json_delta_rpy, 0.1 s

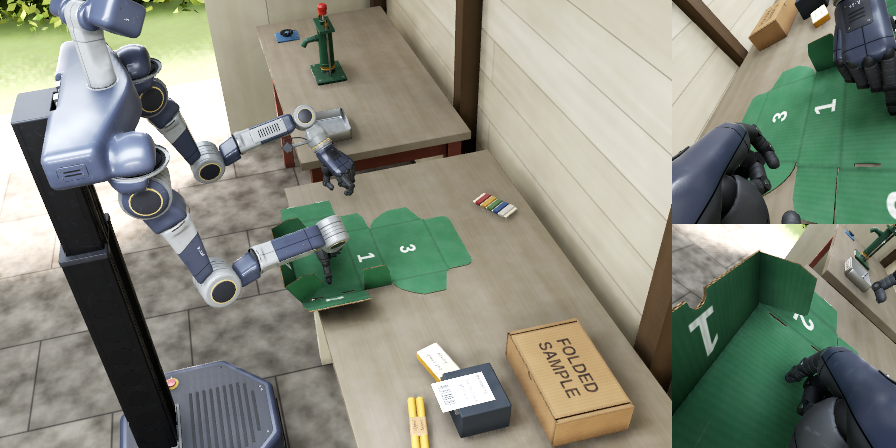R 454 -11 15, 1 1 -100, 3 100 1, 65, tips 17 -9 122, 15 98 126, 6 44 74, -10 40 66, -21 39 60. L 546 187 97, 5 -9 -99, -55 83 -10, 28, tips 16 -17 106, 16 -77 107, 6 -44 74, -10 -40 66, -21 -39 60. Base. Camera 256 -1456 1314, 13 77 -62, 97 -22 -8

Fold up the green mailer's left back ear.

{"right": {"grip": 0.65, "index": {"index_x": 0.8, "index_y": 1.9, "index_z": 0.2}}, "left": {"position": {"x": 5.5, "y": -0.3, "z": -6.9}, "rotation": {"roll": -0.3, "pitch": 0.2, "yaw": -2.1}, "grip": 0.30}}
